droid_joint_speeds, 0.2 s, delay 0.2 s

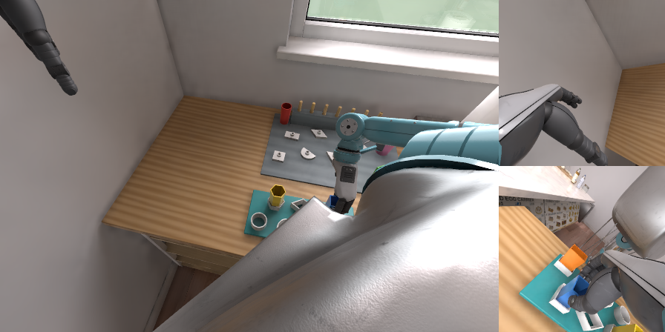R joints -42 65 14 107 94 -88 -125, 138 -423 90, -2 1 -100, -62 79 2, 32, tips 15 24 124, 21 70 125, 4 71 125. L joints 104 5 -69 88 63 -105 74, 472 -27 499, 0 0 -100, -100 0 0, 96, tips 15 12 123, 21 -106 124, 4 -106 125. Torso joints 473. Base. Head -40 54. Camera 81 -47 660, 45 -38 -81, -64 -77 0

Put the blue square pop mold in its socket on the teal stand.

[0.00, 0.00, 0.00, 0.00, 0.00, 0.00, 0.00, 0.57, 0.000, -0.013, 0.000, 0.000, 0.013, 0.000, 0.000, 0.012, 0.000, 0.00, 0.00, 0.00, 0.00, 0.00, 0.00, 0.00, 0.00, 0.000, 0.000, 0.000, 0.000, 0.000, 0.000, 0.000, 0.000, 0.000, 0.000, 0.000, 0.000, 0.00, 0.00, 0.00]
